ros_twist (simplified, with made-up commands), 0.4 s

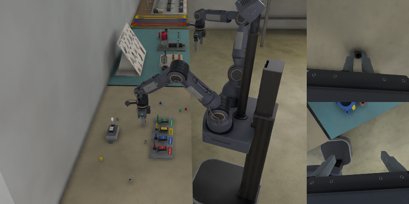R 377 -389 246, 0 0 -100, 0 -100 0, 110. L 484 282 15, 0 0 -100, 35 -94 0, 17. Base. Camera -231 1576 1177, 37 -74 -57, -90 -43 -3

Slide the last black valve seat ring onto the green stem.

right_twist: {linear: {x: 0.000, y: 0.000, z: 0.000}, angular: {x: 0.00, y: 0.00, z: 0.00}}
right_gripper: {position: 0.110}
left_twist: {linear: {x: -0.063, y: -0.034, z: 0.129}, angular: {x: 0.00, y: 0.00, z: 0.00}}
left_gripper: {position: 0.013}
cmd_vel: {linear: {x: 0.000, y: 0.000}, angular: {z: 0.000}}
